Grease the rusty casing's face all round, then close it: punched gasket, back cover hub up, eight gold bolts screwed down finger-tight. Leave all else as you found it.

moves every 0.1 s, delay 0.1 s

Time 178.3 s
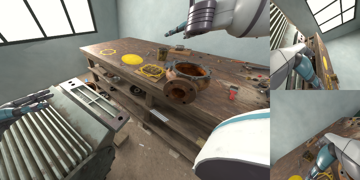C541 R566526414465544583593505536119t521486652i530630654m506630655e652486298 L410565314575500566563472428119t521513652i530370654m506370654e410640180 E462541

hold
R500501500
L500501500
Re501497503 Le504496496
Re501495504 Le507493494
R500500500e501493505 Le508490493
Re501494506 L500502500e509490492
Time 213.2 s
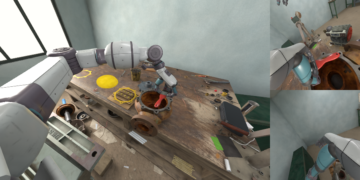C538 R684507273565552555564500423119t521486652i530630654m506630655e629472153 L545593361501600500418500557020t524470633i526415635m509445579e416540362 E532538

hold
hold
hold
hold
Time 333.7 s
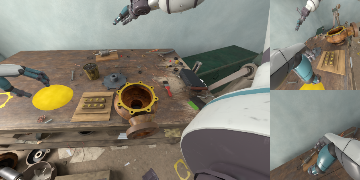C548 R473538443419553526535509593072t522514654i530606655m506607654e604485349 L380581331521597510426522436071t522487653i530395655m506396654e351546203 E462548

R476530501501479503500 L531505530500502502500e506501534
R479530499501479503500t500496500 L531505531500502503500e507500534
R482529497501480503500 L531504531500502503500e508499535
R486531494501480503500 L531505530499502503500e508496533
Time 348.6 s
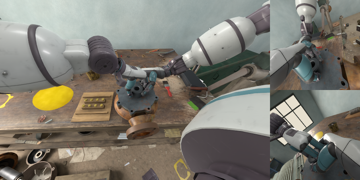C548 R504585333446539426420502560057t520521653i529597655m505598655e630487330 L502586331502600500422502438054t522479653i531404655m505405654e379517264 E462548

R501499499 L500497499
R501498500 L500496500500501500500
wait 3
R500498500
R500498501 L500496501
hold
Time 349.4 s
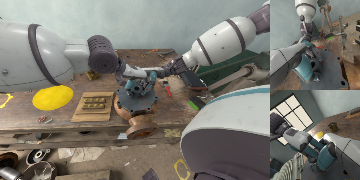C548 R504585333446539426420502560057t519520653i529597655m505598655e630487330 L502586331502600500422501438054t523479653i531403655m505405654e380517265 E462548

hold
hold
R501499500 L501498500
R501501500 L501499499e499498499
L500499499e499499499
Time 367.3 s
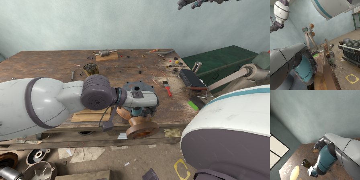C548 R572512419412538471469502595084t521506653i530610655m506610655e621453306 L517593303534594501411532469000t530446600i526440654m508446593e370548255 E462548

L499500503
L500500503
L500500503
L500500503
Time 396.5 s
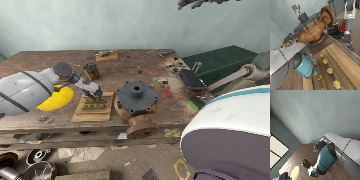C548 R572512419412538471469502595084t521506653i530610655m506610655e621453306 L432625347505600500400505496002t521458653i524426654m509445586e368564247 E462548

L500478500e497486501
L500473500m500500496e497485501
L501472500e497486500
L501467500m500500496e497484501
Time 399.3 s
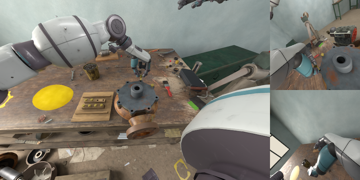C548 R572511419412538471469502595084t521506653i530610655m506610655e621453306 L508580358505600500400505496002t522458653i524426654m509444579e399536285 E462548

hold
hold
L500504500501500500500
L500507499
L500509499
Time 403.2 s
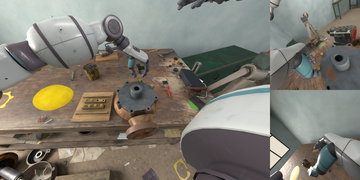C548 R572512419412538471469502595084t521506653i530610655m506610655e621454306 L501581357505600501400505496012t521465653i523419655m508445592e393538280 E462548

L443505494e469506472
L444505494e472505473
L445506493e473507472
L445506494499500501500e475506472
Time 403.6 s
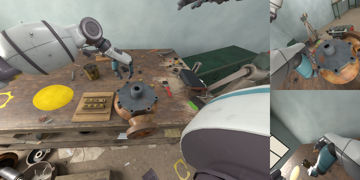C548 R572512419412538471469502595084t521506653i530610655m506610655e621454306 L479583354505600501400505496012t521465653i523419655m508446593e381540269 E462548

L445506494e478506474
L444506494e479506473
L444506493e481505475
L445506493e483504476
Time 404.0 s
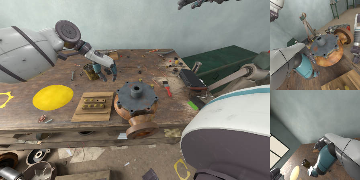C548 R572512419412538471469502595084t521506653i530610655m506610655e621453306 L456585351505600501400505496012t521465653i523419655m508446593e372543257 E462548

L446507494e485504477
L447510494e487505479
L451516494499500500500e489508481
L459524496e492511485
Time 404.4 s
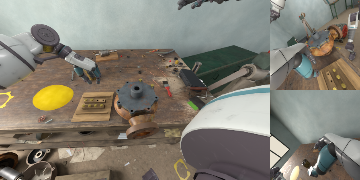C548 R572512419412538471469502595084t521506653i530610655m506610655e621454306 L435589348505600501400505496012t521465653i523419655m508446593e366546248 E462548

L469529497
L480534498
L490537499
L496538500e502516499
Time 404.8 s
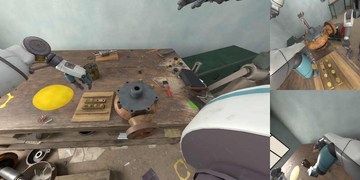C548 R572512419412538471469502595084t521506653i530610655m506610655e621453306 L423601347506600500400506496012t521465653i523419655m508446593e365552244 E462548

L500539500e502515499
L500536500e502514499
L501532500
L500520500
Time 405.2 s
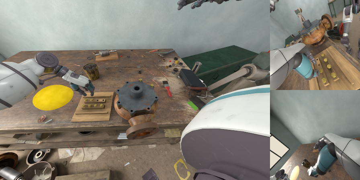C548 R572512419412538471469502595084t521506653i530610655m506610655e621453306 L422616347505600500400505496012t521465653i523419655m508446593e366558244 E462548

hold
hold
hold
L500500500
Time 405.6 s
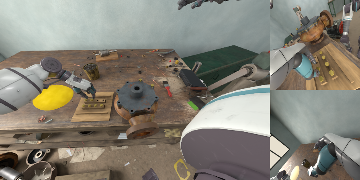C548 R572512419412538471469502595084t521506653i530610655m506610655e621453306 L423620347505600500400505496012t521465653i523419655m508446593e366560244 E462548

hold
hold
L500507501
L500514501
L500517501
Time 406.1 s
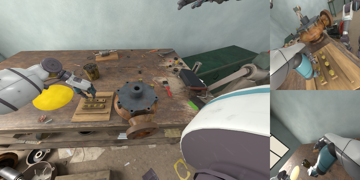C548 R572512419412538471469502595084t521506653i530610655m506610655e621453306 L422622347505600500400505496012t521465653i523419655m508446593e366561244 E462548

L500514500
L500508500
hold
hold
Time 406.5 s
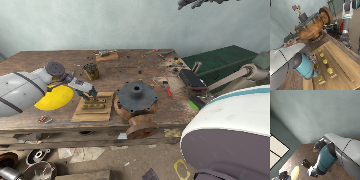C548 R572512419412538471469502595084t521506653i530610655m506610655e621453306 L422626347505600500400505496011t521464653i523419655m508446593e367563244 E462548

hold
Lt500499500
Lt500495500i500503500
hold
Lt500495500i500504500
Lt500495500i500504501
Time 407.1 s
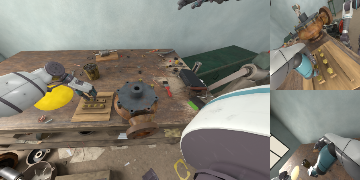C548 R572512419412538471469502595084t521506653i530610655m506610655e621453306 L422626347505600500400505496007t521461653i524422655m508446593e367563244 E462548

Lt500495500
Lt500494500i500505500
L500502500t501496499i501504499m500500499
Lt501492497i502509497m500500497
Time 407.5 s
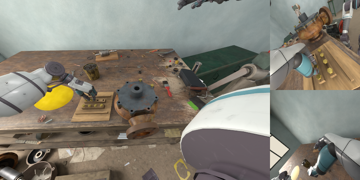C548 R572512419412538471469502595084t521506653i530610655m506610655e621453306 L422626347505600500400505496003t521458654i523424656m508446593e367563244 E462548

Lt501487495i502513495m500501496
L501501500i502513495m500500496
L501498500t502486496i502513496m500500496
L500492500m500500496e499493501
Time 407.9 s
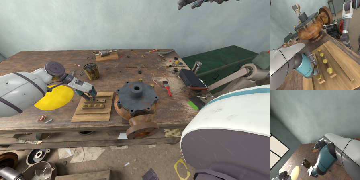C548 R572512419412538471469502595084t521506653i530610655m506610655e621453306 L422626347505600500400505496001t521458653i524426654m508446589e367563244 E462548

L500482500t502486496m500500496e498489502
L500474500m501500496e497486501
L501472499e497487501
L500470500m500500496e497485501
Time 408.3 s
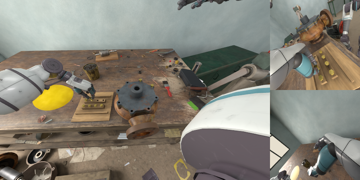C548 R572512419412538471469502595084t521506653i530610655m506610655e621453306 L423619347505600500400505496001t521458653i524426655m509446584e366558244 E462548

L501461500499500500500e498481503
L505452499e498477503
L513447498t503486496m500499498e498475503
L523451495e499477503
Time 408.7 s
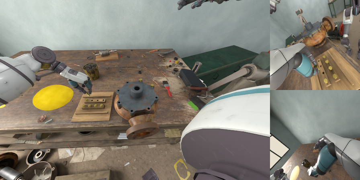C548 R572512419412538471469502595084t521506653i530610655m506610655e621454306 L424602347505600500400505496001t521458653i524426655m509446581e365550245 E462548

L533458493e501480505
L542465492e503481508
L549475490
L552480489
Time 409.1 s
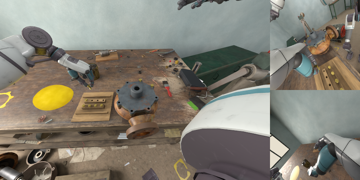C548 R572512419412538471469502595084t521506653i530610655m506610655e621453306 L438585344504600500400504496002t521457653i524426655m509445579e366542248 E462548

L553483489e507491512
L553483489e509489515
L552484489e510489516
L553484489501500499500e512489518
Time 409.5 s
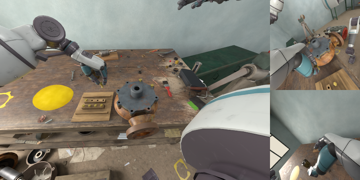C548 R572512419412538471469502595084t521506653i530610655m506610655e621453306 L460578340504600499400504496002t521457653i524426655m509445579e369538254 E462548

L553484489e512488517
L554484488e515487520
L553484489e517487522
L553484489e519486523
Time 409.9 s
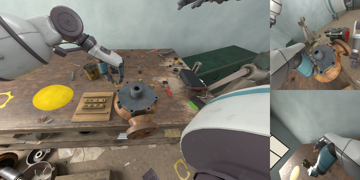C548 R572512419412538471469502595084t521506653i530610655m506610655e621454306 L481571335504600500400504496002t521457653i524426655m509445579e376532263 E462548

L553484489e521484523
L553483489e523481523
L553485489e524482523
L553487488e527484524
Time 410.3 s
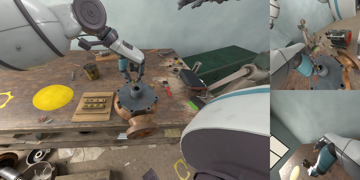C548 R572512419412538471469502595084t521506653i530610655m506610655e621454306 L503565331504600500400504496002t521457653i524426655m509445579e385524272 E462548

L550491489e526487522
L544497491e524489519
L533507493
L523514495
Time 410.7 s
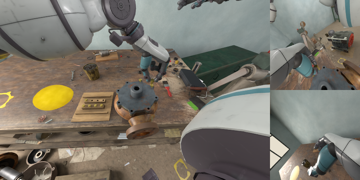C548 R572512419412538471469502595084t521506653i530610655m506610655e621454306 L522562327504600499400504496002t521457653i524426655m509445579e395519281 E462548

L513522497t504486496m500499499
L506526499e501512503
L501528500e499512501
L500528500
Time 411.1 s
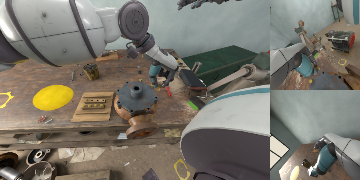C548 R572512419412538471469502595084t521506653i530610655m506610655e621454306 L528571326505600500400504496002t522457653i524426655m509444579e397523283 E462548

L500525499
L500521500
L500513500
hold
